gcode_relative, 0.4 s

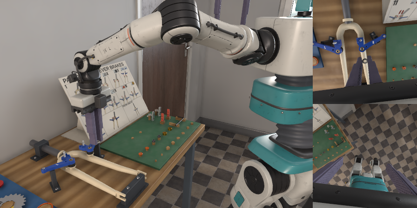R 365 73 470, 0 0 -100, 0 -100 0, 128. L 151 704 117, 0 -1 -100, 68 -73 1, 16. Base. Camera -550 754 513, 87 -32 -37, -34 -94 1

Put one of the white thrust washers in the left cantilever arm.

T2 G91 G1 X-20.1 Y81.3 Z-4.3 A0.2 B0.0 C-1.7 S0.2
